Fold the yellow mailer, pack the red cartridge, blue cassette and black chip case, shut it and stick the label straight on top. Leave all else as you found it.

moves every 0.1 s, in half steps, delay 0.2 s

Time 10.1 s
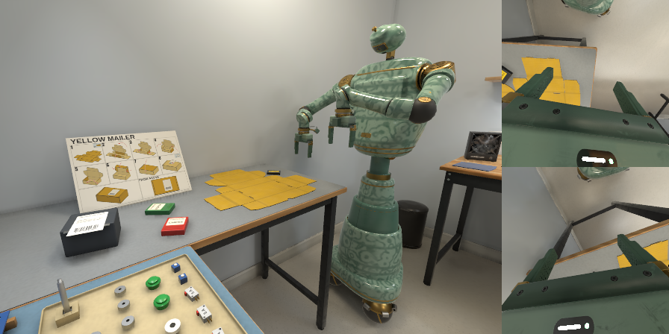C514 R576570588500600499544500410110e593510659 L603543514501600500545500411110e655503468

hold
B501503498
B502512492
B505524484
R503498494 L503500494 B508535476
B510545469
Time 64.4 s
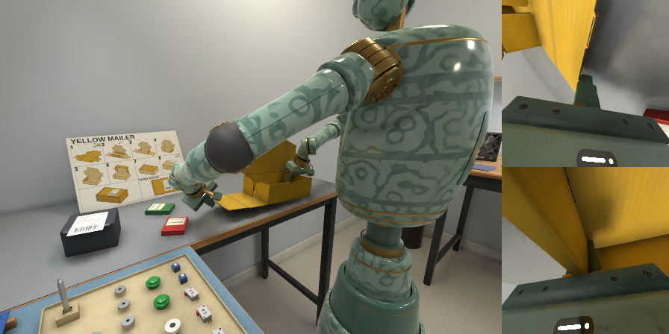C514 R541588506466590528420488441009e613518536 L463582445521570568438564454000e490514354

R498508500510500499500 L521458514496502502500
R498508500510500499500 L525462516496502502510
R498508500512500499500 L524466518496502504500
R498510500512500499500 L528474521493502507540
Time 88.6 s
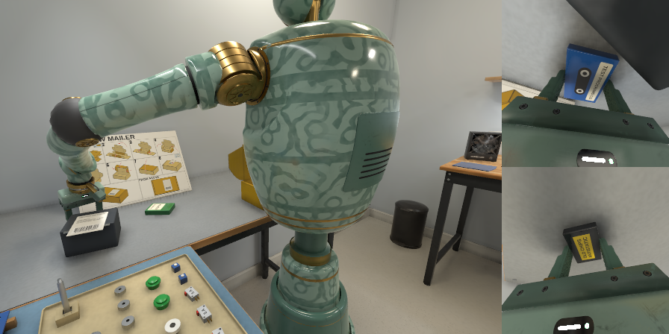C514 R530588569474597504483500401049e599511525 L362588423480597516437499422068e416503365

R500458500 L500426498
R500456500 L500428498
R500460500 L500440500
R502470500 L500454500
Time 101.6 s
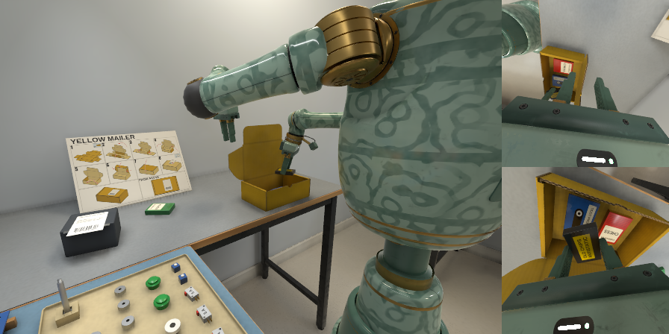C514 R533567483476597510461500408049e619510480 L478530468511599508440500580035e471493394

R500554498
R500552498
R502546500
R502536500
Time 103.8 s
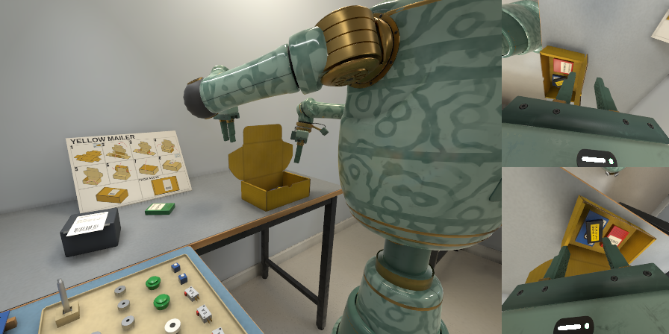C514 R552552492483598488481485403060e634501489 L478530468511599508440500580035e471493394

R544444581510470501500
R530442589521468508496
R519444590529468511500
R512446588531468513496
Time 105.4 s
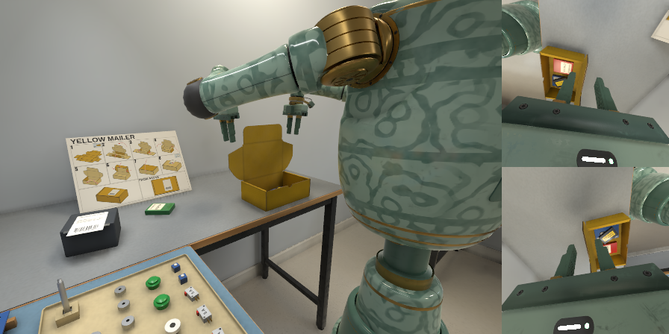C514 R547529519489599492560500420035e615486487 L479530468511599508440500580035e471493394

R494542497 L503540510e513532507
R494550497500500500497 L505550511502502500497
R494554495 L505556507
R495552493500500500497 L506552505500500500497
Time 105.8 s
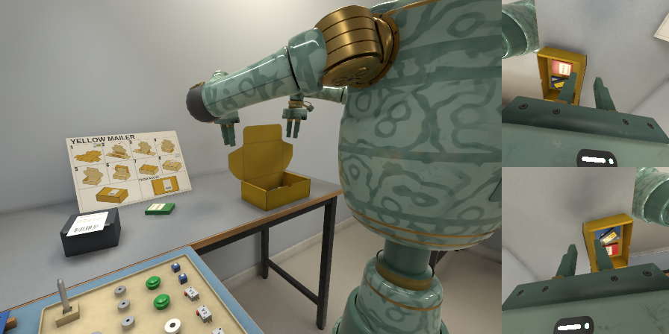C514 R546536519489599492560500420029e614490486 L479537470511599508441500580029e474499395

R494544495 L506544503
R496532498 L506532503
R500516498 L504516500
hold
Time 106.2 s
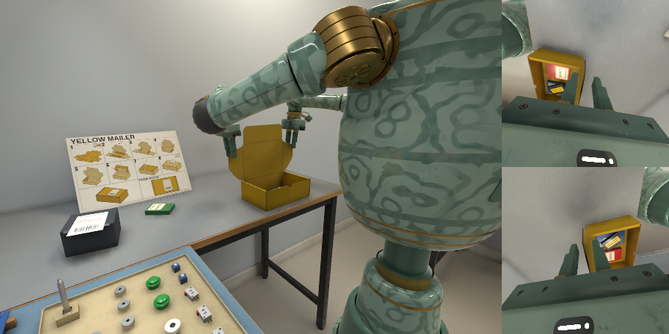C514 R545547518489599491560500420026e612495484 L480548471511599508441500581026e476504395

hold
R500498500500500500497 L500500500500500500497
L500500500
R500500500500500500497 L500498500500500500497
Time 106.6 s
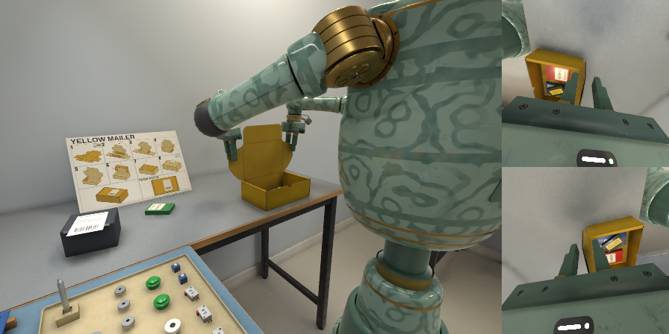C514 R545548518489599492560500420026e612495484 L480549471511599508441500581026e476505395

L500498498
R500498498500500500497 L500498498500500500497
R500498498
R500498498500500500497 L502500500500500500497
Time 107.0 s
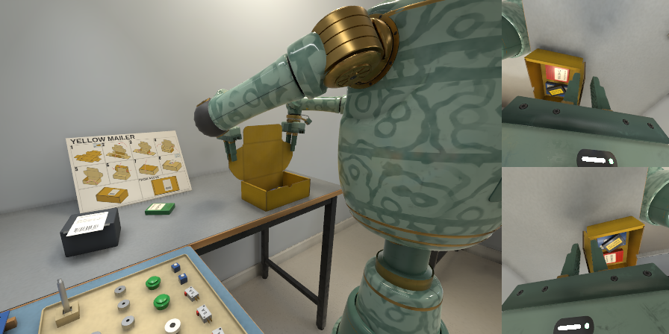C514 R545548518489599491560500420017e612495484 L480549471511599508441500581018e476505395

hold
R502500500500500500497 L500498498500500500497
L500498498
R500498498500500500497 L500498498500500500497
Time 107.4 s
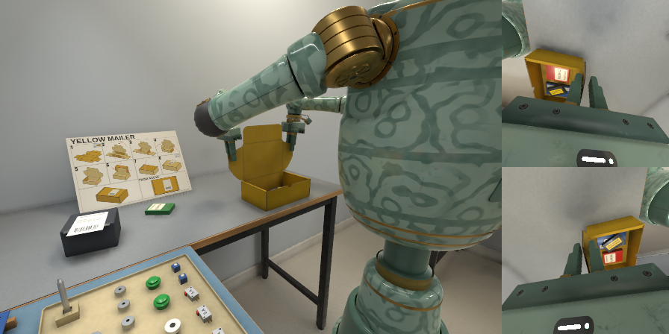C514 R545548518489599491560500420011e612495484 L480549471511599508441500581012e476505395

R500498498
R500498500502500500497 L500500500500500500497
hold
R502500498500504500500 L502500498502496500500
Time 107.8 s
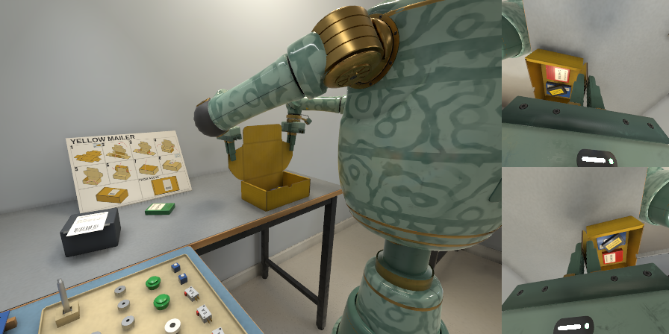C514 R545548518489599492560500420002e612495484 L480549471511599508441500581003e476504395

R505500494500516500500 L507500495502484500500
R507500489500530500500 L509500491500470500500
R508500485500538500500 L513500489500462500500
R508500483502538502500 L515500489502462500500
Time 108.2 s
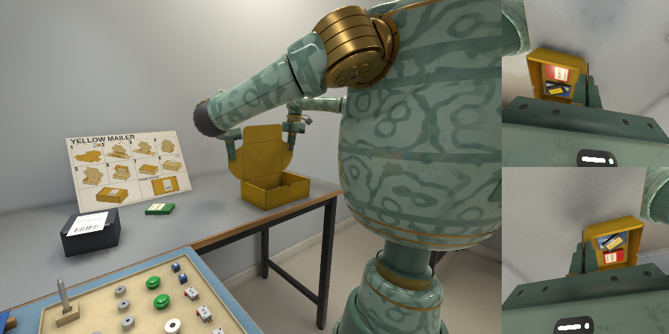C514 R545548517488599493553500415002e615497485 L481549470511599509434500575003e475505393

R506500480502538502500 L515500489502462500500
R506500480502538502500 L517502488504462502500
R504502480502536504500 L517502488504462502500
R504502478504536504500 L519502488504462500500
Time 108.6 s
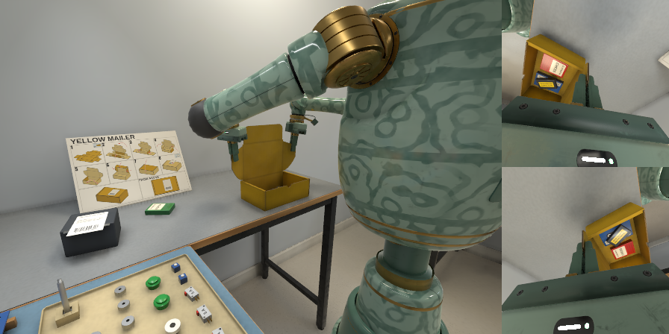C514 R547548514486599498526502403002e622499487 L483549468506599513415498553003e473505389

R504502478504538504500 L519502490506464501500
R502502478503538506500 L519504492506464503500
R502504478503536506500 L521504492508462501500
R500504478503536506500 L521504492508464501500
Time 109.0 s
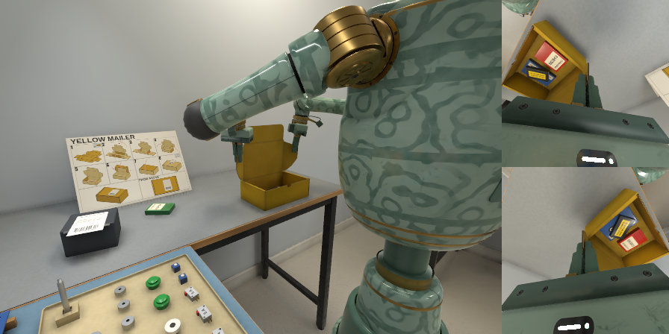C514 R548549510482598506497505400002e628501488 L487550465500598519404495527003e472505385

R500504478503536508500 L521506492508464501500e505514490
R500506478505536509500 L521506494510464501500
R500506478505536511500 L523508494512466501500
R500508476507534513500 L523508492514466501500
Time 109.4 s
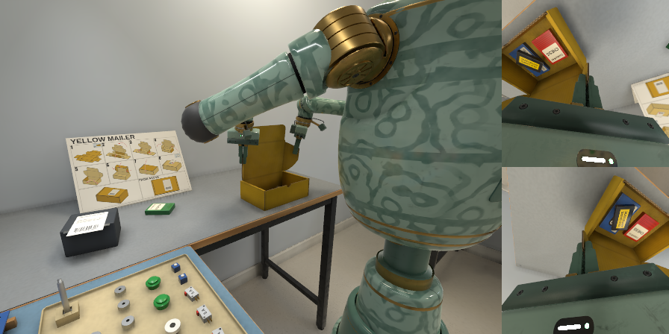C514 R548550505479597514470507405002e632503488 L492551464492597524400492499003e473508383

R498510476507532513500 L523510492514466501500
R498510478507532515500 L523510494516468502500
R498510478506532517500 L523512494518468502500
R498512478506532517500 L523512494518468500500
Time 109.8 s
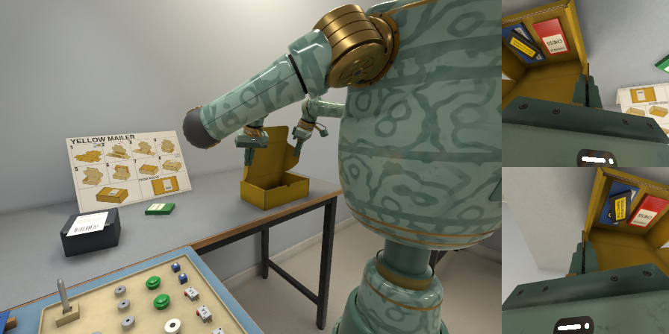C514 R548552500474593526445508417002e635507487 L496552462482593532404492472003e474511381

R500514480508530517500 L521514494520472502500
R500516480510526519500 L519516494522476504500
R502520480516520522500 L519522492525480506500
R506524480520516524500 L519526490529484509500
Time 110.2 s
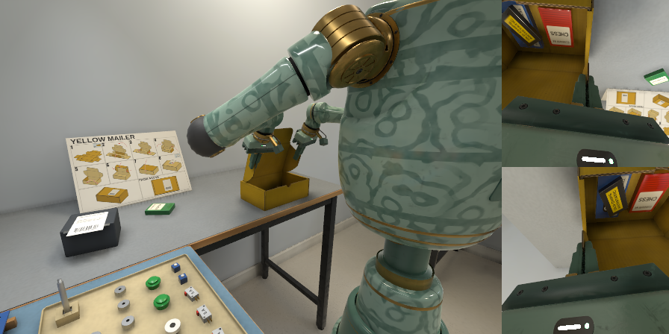C514 R548554496469587539426504433002e637513484 L500555461472587541414495450003e477517379

R508528481524510524500 L517528488531488513500
R508528483526506525500 L513530487531494517500
R507530487528502523500 L509532487530498519500
R507528489528500521500e522528480 L507530489528500519500
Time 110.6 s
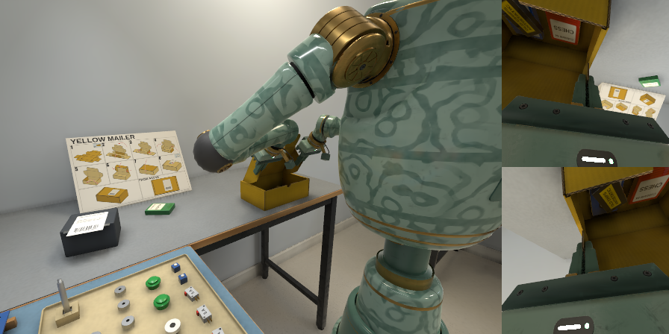C514 R549560492459573555419499441002e642522479 L504561459459572555420501440003e481525373

R505518492517500512500 L505520492517500512500
R502506498506500505500
R500500500
hold
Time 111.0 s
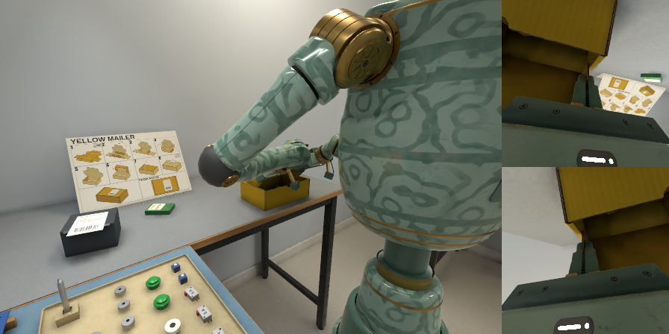C514 R550565490452557566419499442002e645526476 L506566457451557566420502440003e483528369

L500500500500500500523
hold
hold
hold
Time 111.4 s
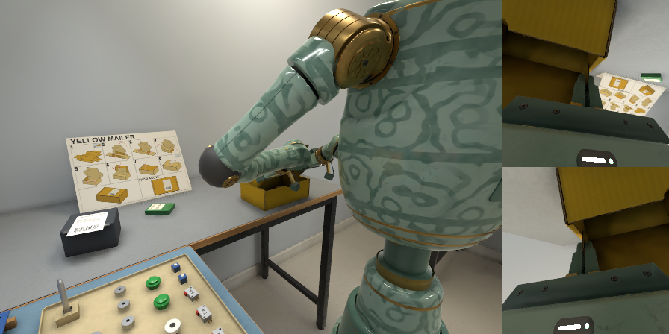C514 R550565490451557566419499442002e645526476 L506566457451557566420501440025e483528369

L502498498
L507490489e496496498
L514478475500502500500
L522468464
L522462456498504500500
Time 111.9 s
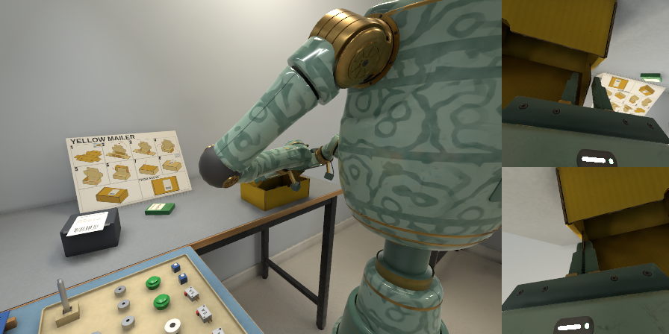C514 R550565490452558566419499441002e645526476 L507564456451557566420502440026e483528368

L493464451496510502500
L459470450491516505500e443432446
L445474463485526507500e433404447
L446472481481534508500
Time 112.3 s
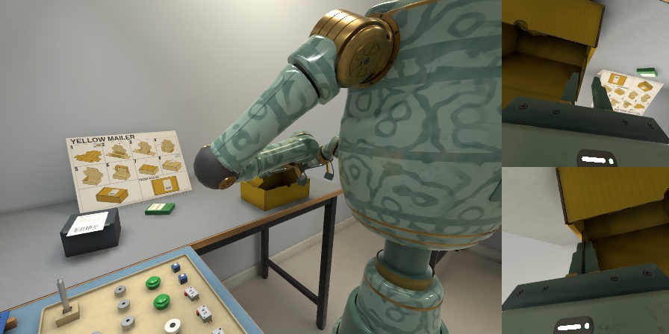C514 R550565490452558566419499441002e645526476 L507557446455559567417499445026e477521359

L456472496479540508500
L467474509479542508500
L472474517479542508500
L474474520479544510500
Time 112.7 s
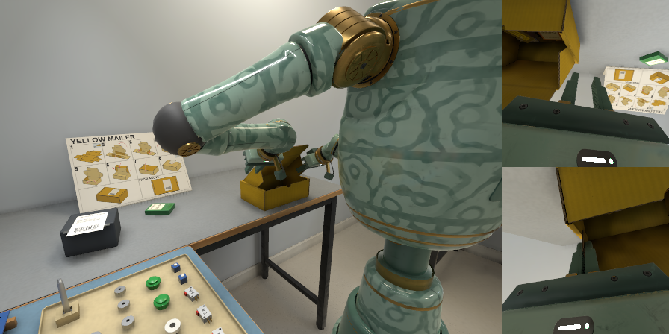C514 R550565490452558566419499442002e645526476 L497551442470566569405488470026e466501351

L480478524479544510500
L483484531479542510493
L488490543475546510500
L494496558473552511492
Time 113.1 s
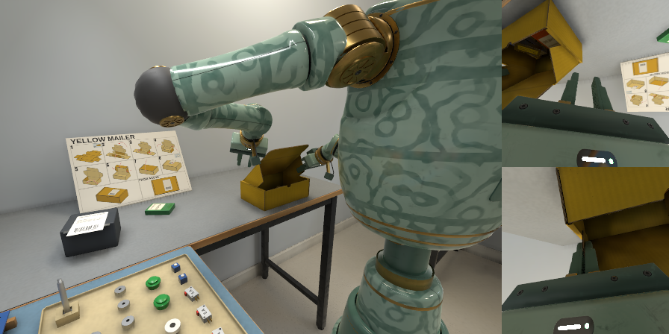C514 R550565490452557566419499442002e645526476 L491546447486575564402479503023e464492351

L501502568475552512500
L507510573475548510496
L509512573477546510500
L511514573479544510495
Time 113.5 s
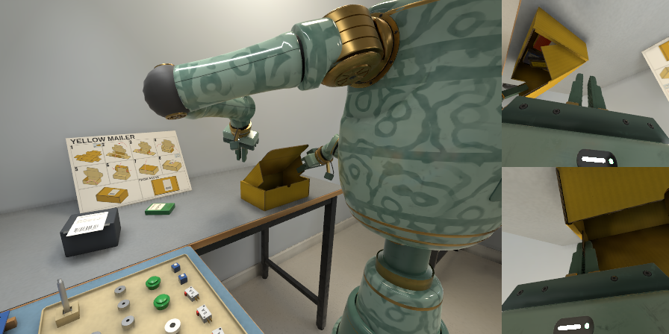C514 R550565490452558566419499442002e645526476 L490546461502586551413477543003e464492369

L515522570483536508500
L522532566485528507500
L528542565489520505500
L534550564493514505500
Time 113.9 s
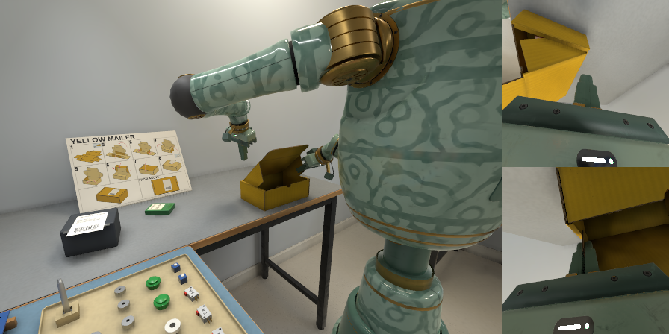C514 R550565490452558566419499442002e645526476 L493551477510593535431481570000e470494391

L536554560496510504500
L537554558498508504500
L533556551498506504500
L530556541498506502500
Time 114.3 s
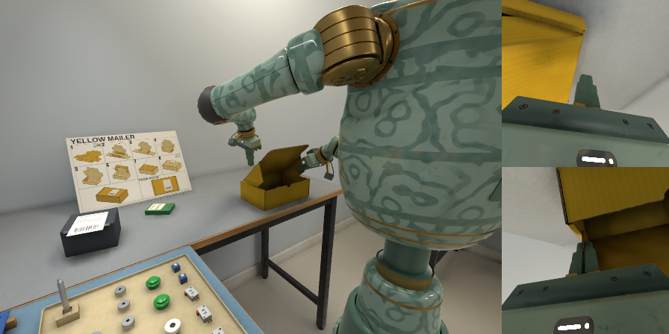C514 R550565490452558566419499441002e645526476 L500561491511595528440484578000e483499407

L520548522
L510544505
L505542494e508514501
R500500500500500500524 L503538492
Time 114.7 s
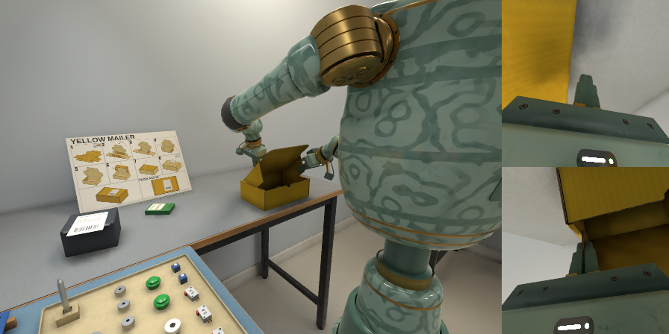C514 R550565490452558566419499441002e645526476 L506572498512596526443485581000e492504414

L501522494
hold
R500498498 L500504498
R500496496
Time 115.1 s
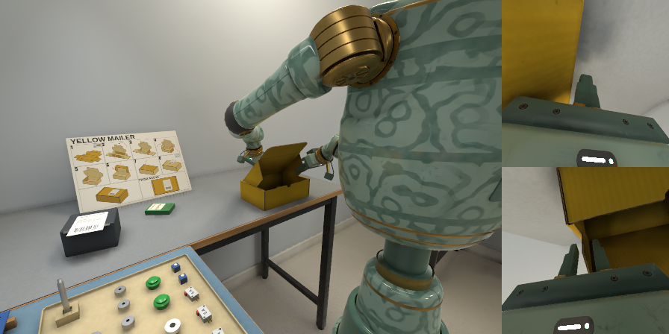C514 R550565490452558566419499441026e645526476 L506578497511596526443485581000e493506414

R507490489
R514480477500502500500
R523470466
R532464461500502500500
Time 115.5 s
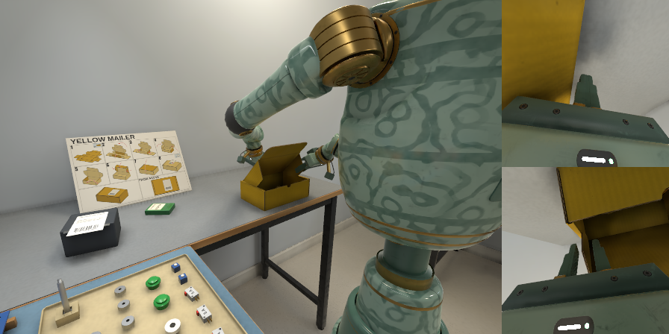C514 R551563488452558566419499442026e646527475 L506579497511596526443485581000e493506414

R540462484496502498500e526496502
R543462512493500493500e534476519
R545460536491500491500e539462528
R540456546491500491494
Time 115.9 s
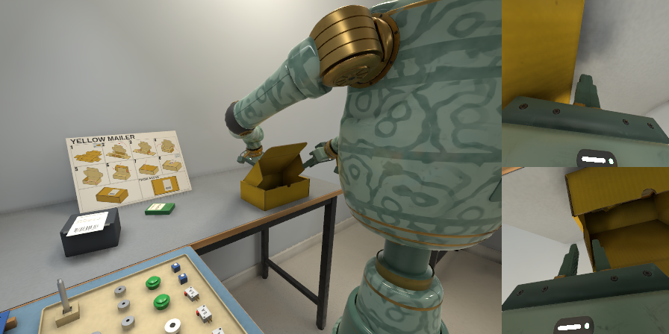C514 R559556483453560565418499442026e652526476 L506579497511596526443485581000e493506414

R518444542493500493500
R495432532496500496491
R480430520498500498500e472468523
R475434508496500498500
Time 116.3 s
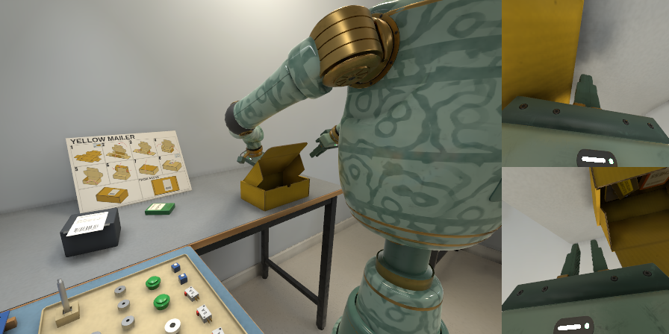C514 R565544492456566561418500442015e656518481 L506579497511596526443485581000e493506414

R464446476496500498500
R453458445496500496500
R445466426494500495500e396506490
R443472420494500495500e395502484
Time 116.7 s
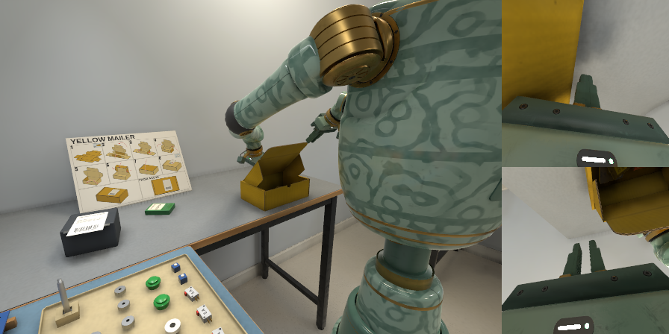C514 R558532490458568559419500442015e643515483 L506579497511596526443485581000e493506414

R451486425496500498500
R461498430
R466508434
R468514437
